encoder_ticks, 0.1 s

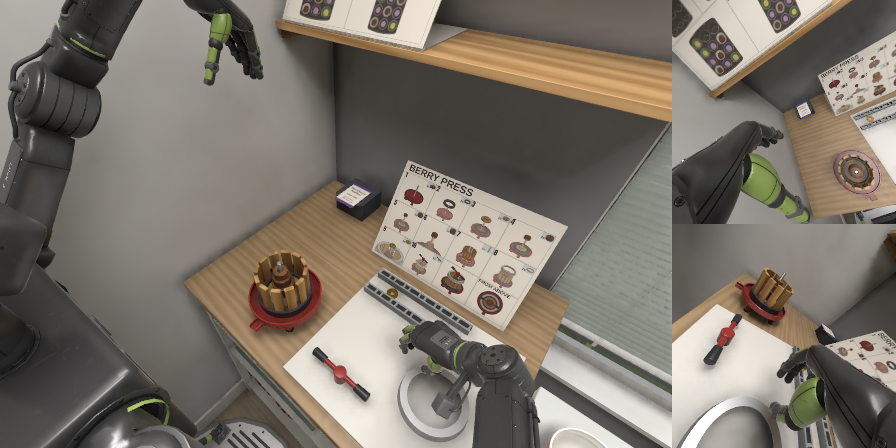R joints 93 77 -109 87 139 -57 -80, 451 -361 962, 6 15 -99, 34 93 17, 35, tips 15 22 124, 24 72 126, 6 72 125, -10 41 66, -21 39 60. L joints 137 3 -86 29 95 -113 33, 501 93 1439, -22 -3 -97, -97 -9 23, 96, tips 15 12 123, 21 -106 124, 4 -106 125, -13 -107 122, -28 -104 102. Torso joints 459. Base. Camera 107 -417 1651, 58 43 -69, 58 -81 -2
3109,2920,813,3043,3633,1400,1134,35,15,22,124,24,72,126,6,72,125,-10,41,66,-21,39,60,3603,2086,1071,2382,3134,763,2421,96,15,12,123,21,-106,124,4,-106,125,-13,-107,122,-28,-104,102,459,0,0,2048

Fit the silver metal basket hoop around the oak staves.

3075,2907,815,3024,3654,1410,1097,36,15,21,124,24,71,125,6,72,125,-10,41,66,-21,39,60,3604,2087,1072,2384,3135,762,2422,96,15,12,123,21,-106,124,4,-106,125,-13,-107,122,-28,-104,102,459,0,0,2048
